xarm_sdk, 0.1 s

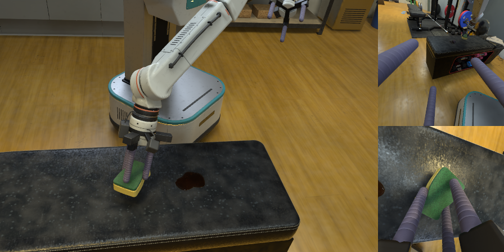R 435 -741 528, 10 -40 -91, 22 -88 42, 52. L 474 63 710, 31 -92 -25, -84 -39 38, 116. Camera 856 -1197 1207, -39 67 -63, 81 57 10
right.set_servo_cartesian([435.5, -740.8, 528.1, 155.4, -0.2, 14.0])
right.set_gripper_position(378)
left.set_servo_cartesian([473.8, 62.8, 710.0, 123.3, -63.2, -11.5])
left.set_gripper_position(850)

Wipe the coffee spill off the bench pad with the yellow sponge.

right.set_servo_cartesian([467.0, -699.5, 525.2, 155.5, -0.1, 21.5])
right.set_gripper_position(366)
left.set_servo_cartesian([474.0, 63.0, 709.9, 123.3, -63.2, -11.5])
